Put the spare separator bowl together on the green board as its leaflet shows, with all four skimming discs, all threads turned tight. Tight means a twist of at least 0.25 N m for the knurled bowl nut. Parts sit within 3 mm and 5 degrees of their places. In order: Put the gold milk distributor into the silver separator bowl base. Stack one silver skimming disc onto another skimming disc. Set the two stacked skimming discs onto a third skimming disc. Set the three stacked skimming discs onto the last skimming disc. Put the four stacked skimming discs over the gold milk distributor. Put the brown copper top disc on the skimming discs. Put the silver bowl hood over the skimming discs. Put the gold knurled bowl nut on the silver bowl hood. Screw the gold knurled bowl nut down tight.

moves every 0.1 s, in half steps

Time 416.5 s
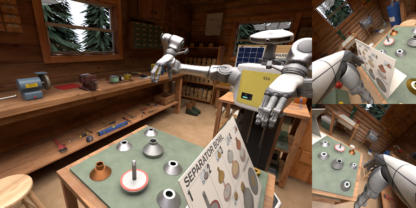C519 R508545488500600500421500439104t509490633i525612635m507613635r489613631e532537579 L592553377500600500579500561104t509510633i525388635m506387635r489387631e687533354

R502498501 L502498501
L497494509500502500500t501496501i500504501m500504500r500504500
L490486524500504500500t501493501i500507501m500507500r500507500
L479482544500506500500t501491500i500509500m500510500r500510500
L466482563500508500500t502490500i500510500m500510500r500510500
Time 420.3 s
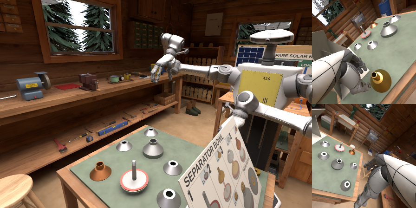C519 R508545488500600500421500439104t509490633i525612635m507613635r489613631e532537579 L576607415500600500580500560036t514475634i525424635m506423635r489423631e656563363

L483500526500496500500
L490500518500498500500
hold
hold
hold
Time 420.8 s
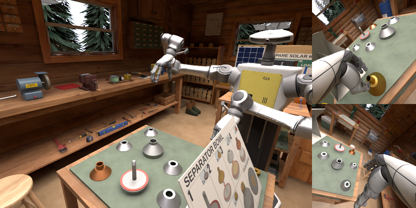C519 R508545488500600500421500439104t509490633i525612635m507613635r489613631e532537579 L573607419500600500579500561036t514475634i525424635m506423635r489423631e652564366

L504508499
L503520499
L503526499
L503526499e501508503
L504524501e501508503
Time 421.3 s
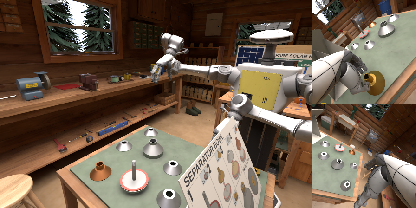C519 R508545488500600500421500439104t509490633i525612635m507613635r489613631e532537579 L574611418500600500579500561036t514475634i525424635m506423635r489423631e652567366

L503518499t500499500i500502500m500501500r500502500
L503510499t501496500i500505500m500505500r500505500
L503506499i500505500r500505500
Lt501497500i500505500m500505500r500505500
Lt500497500i500505500m500505500r500505500
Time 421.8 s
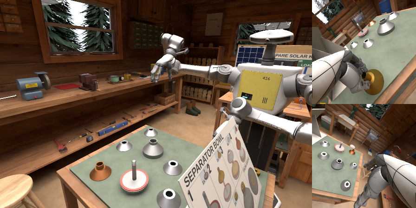C519 R508545488500600500421500439104t509490633i525612635m507613635r489613631e532537579 L574615418500600500579500561027t515471634i525429635m506428635r489428631e653568367

Li500505500m500505500r500505500
Lt500497500i500505500m500505500r500505500
Lt500497500i500505500m500505500r500505500
Lt501497500i500500499m500505500r500505500
Lt500501500i500500499m500505500r500505500
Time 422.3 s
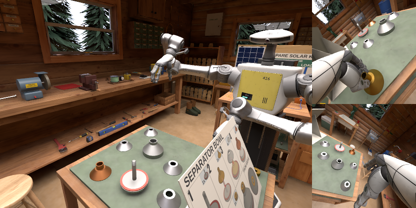C519 R508545488500600500421500439104t509490633i525612635m507613635r489613631e532537579 L573615418500600500579500561018t515469634i525434636m506436635r489436631e653568366

Lt500497499i499504499m500501499r500505500
R504498499 Lt501490497i499509498m500502498
R515498494 L504494501t501483496i499511498m500503498
R525498487 L504488501t501485496
R534498482 L503478499t501485496i498510497
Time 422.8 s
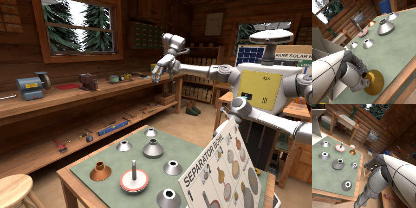C519 R509545487500600500421500439104t509490633i525612635m507613635r489613631e532536578 L574615419500600500579500561015t516467634i526435636m506436635r489441631e653568366

R539496477 L503472499t501484495i498512495m500505498
R537496479499500502500 L502478501t501482495i498513495
R530498485 L502490501498500499500t502480494i498514495m500506498
R517498493 Lt502480493
Lt502480493
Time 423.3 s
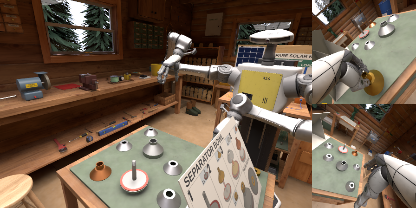C519 R517545482499600500421499439104t509490633i525612635m507613635r489613631e531536574 L573611418500600500579500561015t516467634i526435636m507437635r489441631e652566366

Lt502480494
R504498499 Lt502481494
L504496499t502481494
R504492499 L504490499t502481493
R503482499e498490493 L503482499t502481493e500482500
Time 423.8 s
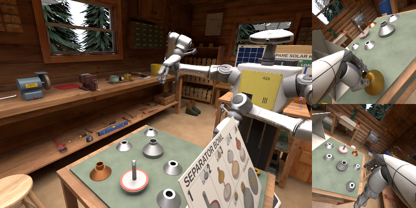C519 R517545482500600500421500439104t509490633i525612635m507613635r489613631e531536574 L574611418500600500579500561015t516466634i526435636m507436635r489441631e652566366

R503472499e497478495 L502472501t502481493e500470500
R504464501e499468497 L502462501t502481494i497515494e500462500
R506456502e499460497 L504454501t502481494e500458500
R504446499e497452495 L503444499t502481494e501452498
R503442499e498450493 L503442499t502481494i497514495e499450497
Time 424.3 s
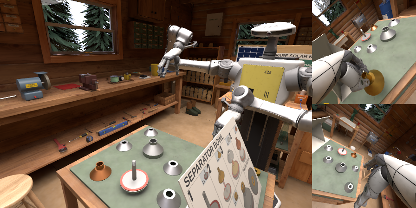C519 R517536482500600500421500439104t509490633i525612635m507613635r489613631e530526573 L573602419500600500579500561015t516467634i526435636m507437635r489441631e652555366

R503450499e498460493 L503450499t502480494e498456499
R504458499e497466495 L504456501t502480494e500460500
R504458499e499462496 L504456501t502480494e500458500
R504458501e499460497 L502458501t502480494e500460500
R504456501e499462496 L503456499t502480494e500460500
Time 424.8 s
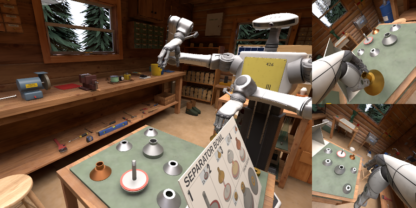C519 R517523482500600500421500439104t509490633i525612635m507613635r489613631e530514573 L573588419500600500579500561015t516467634i526435636m507437635r489441631e651544366

R504458499e497462495 L503456499t502480493e500460500
R504460499e497464495 L504458499t502480493e502460501
R504454499e497458495 L504454501t502480493e500456500
R504452499e499456496 L504452501t502481493i497515494e500454500
R504452501e499456496 L502452501t502481493e500454500
